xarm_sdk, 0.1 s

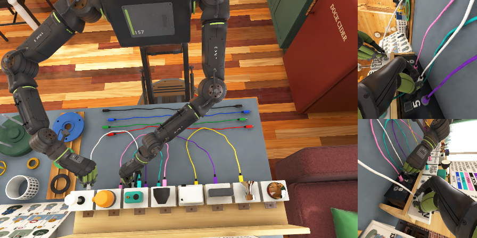R 606 -269 148, 71 -2 -71, 2 100 -1, 1, tips 11 34 124, 17 55 125, 7 45 63, -10 43 56, -22 42 51. L 606 -133 43, 72 -1 -70, 1 100 0, 1, tips 15 -35 124, 17 -57 126, 7 -45 63, -10 -43 56, -22 -42 51. Base. Camera 706 96 988, -37 -2 -93, 5 100 -4
right.set_servo_cartesian([606.1, -269.5, 148.2, -179.1, 44.9, 179.4])
right.set_gripper_position(9)
right.move_thumb(11.3, 34.1, 124.3)
right.move_index(17.3, 55.5, 124.8)
right.move_middle(6.7, 44.6, 62.7)
right.move_ring(-9.9, 42.9, 56.0)
right.move_little(-21.9, 41.9, 51.2)
left.set_servo_cartesian([606.0, -132.8, 42.9, -179.9, 45.8, 179.5])
left.set_gripper_position(10)
left.move_thumb(15.0, -34.8, 124.2)
left.move_index(16.7, -56.5, 125.6)
left.move_middle(6.9, -45.4, 62.8)
left.move_ring(-10.2, -43.2, 56.3)
left.move_little(-22.1, -42.0, 51.2)
base.move(0.0, 0.0, 0.0)

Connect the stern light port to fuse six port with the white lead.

right.set_servo_cartesian([608.2, -266.9, 147.6, -179.2, 45.0, 179.4])
right.set_gripper_position(0)
right.move_thumb(19.6, 63.1, 112.2)
right.move_index(21.2, 31.5, 113.2)
right.move_middle(6.7, 44.6, 63.1)
right.move_ring(-10.0, 43.0, 56.0)
right.move_little(-21.3, 41.3, 52.0)
left.set_servo_cartesian([607.8, -131.6, 42.5, -180.0, 45.8, 179.5])
left.set_gripper_position(0)
left.move_thumb(18.1, -63.3, 111.4)
left.move_index(20.9, -28.7, 111.6)
left.move_middle(6.9, -44.9, 63.1)
left.move_ring(-10.3, -43.4, 56.0)
left.move_little(-21.5, -41.3, 51.9)
base.move(0.2, -0.1, 0.0)
